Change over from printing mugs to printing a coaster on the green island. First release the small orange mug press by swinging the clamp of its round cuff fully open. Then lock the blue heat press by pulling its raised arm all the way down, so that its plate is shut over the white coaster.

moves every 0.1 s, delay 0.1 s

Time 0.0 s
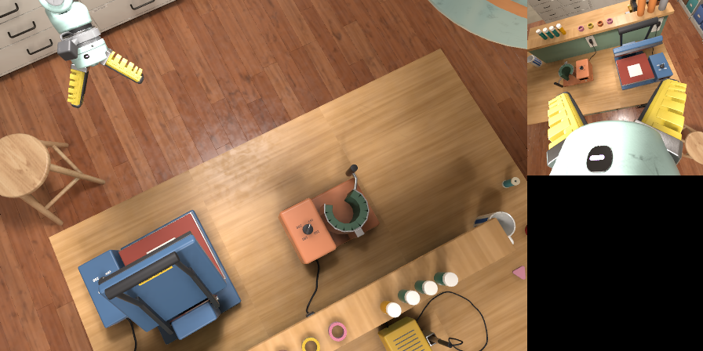C578 R428686327532561428408501460087e449653381

hold
R503502498
R507506494500499500500
R517512488500498500500
R528518482500497499500
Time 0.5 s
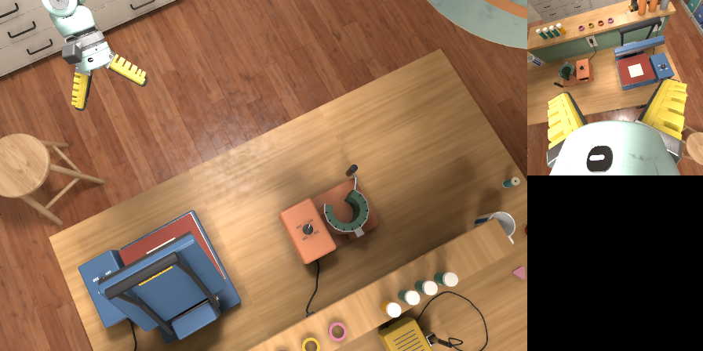C578 R430688325532562428408501460087e450654381

R537523479500497498500
R541523477500496499500
R545524476500497499500
R546523476500497500500
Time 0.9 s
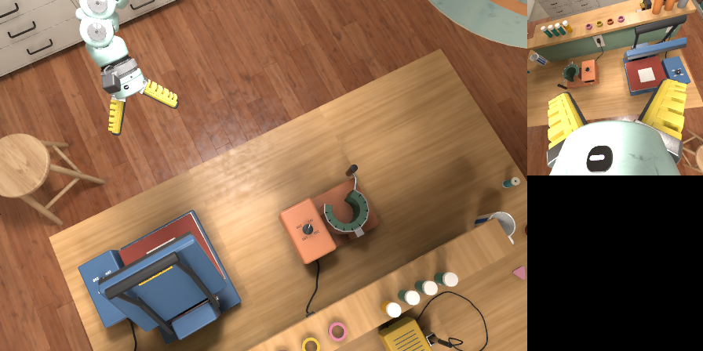C578 R446697316537561430411502455087e457661379

R547523479500497500500
R548522481500497500497
R550521483501497500500
R551520484501497501491
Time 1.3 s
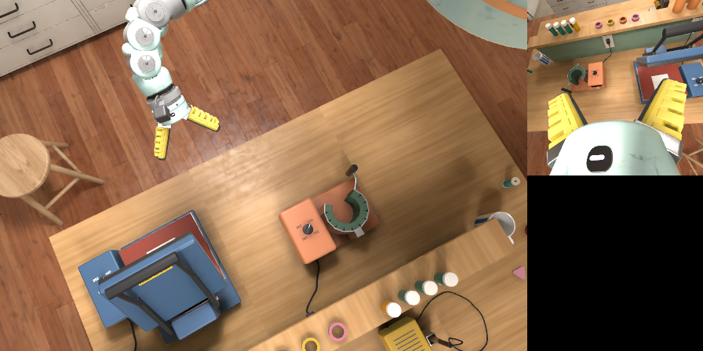C578 R467707307540561432413503451087e468668377

R551520487501497501500
R552519489500497501485e525513496
R554518492500496501500e526514497
R554518495500496500489
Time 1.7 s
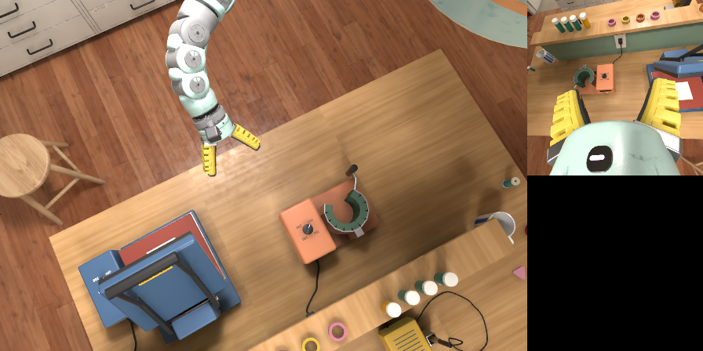C578 R490715301543562434415502447074e478673375

R554517499500496500500
R555516504500495500490
R554514510499495500500e531510508
R554511516498496500489
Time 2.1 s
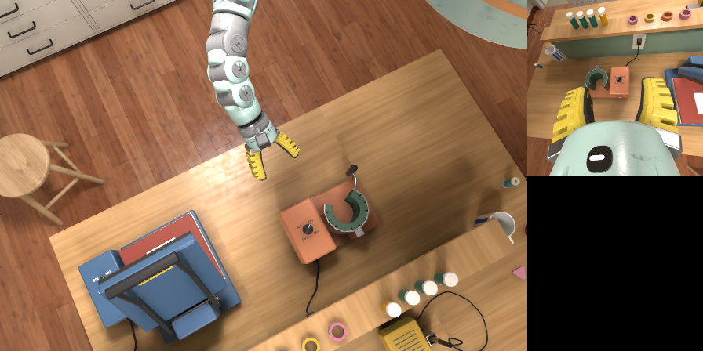C578 R513722302548561437419503441061e488678374

R553509522498496500500
R552506525498496500500
R550503529498496499500
R549501532498496499500
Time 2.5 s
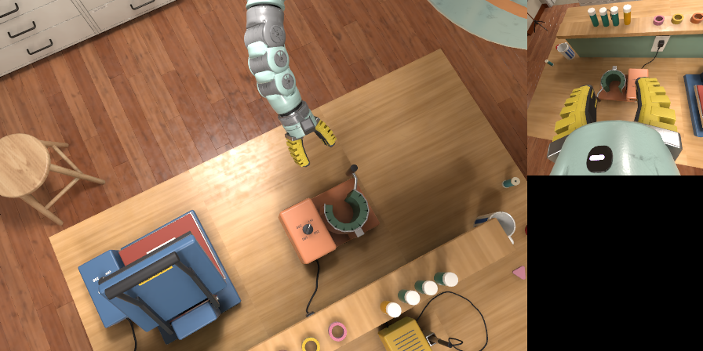C578 R535725311551560438422501437054e503680382

R546499531498497499500
R542498530498498498500
R533497523498498499500
R522498516
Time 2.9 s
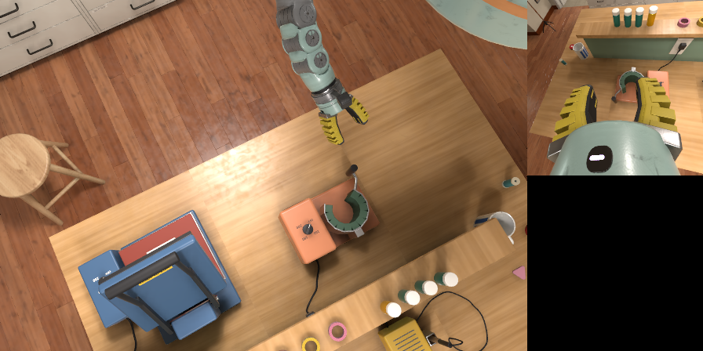C578 R554724325554558438425500434054e516675391

R512498508
R505499504500499499500
hold
hold
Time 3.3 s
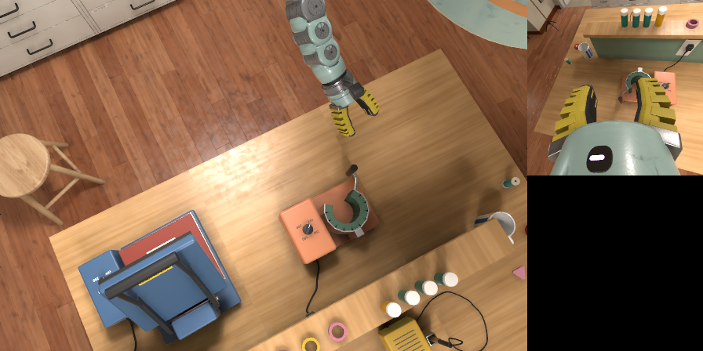C578 R558724328555557439425500433054e518673394

hold
R500502499
R500505500e501504500
R499509500e502508501
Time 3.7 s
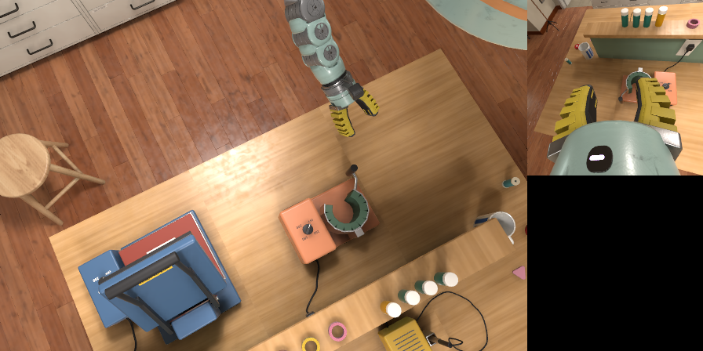C578 R558724328555557439425500433054e518673393

R499513500e502513501
R500517499e501517500
R500521500e500521500
R500525500e498524499
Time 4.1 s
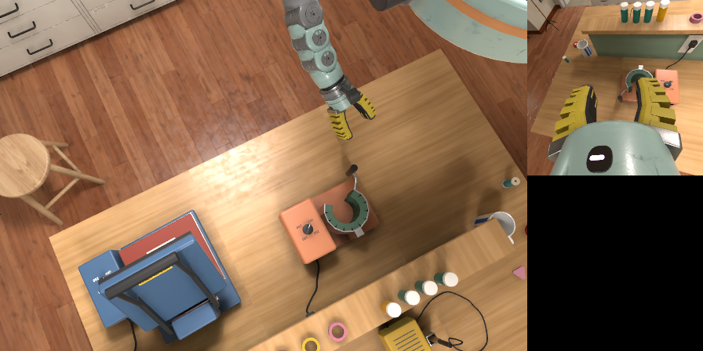C578 R558731328555557439425500433054e518679393

R500527500e496526498
R500523500e498523499
R500520500e500520501
R500522500e500521500
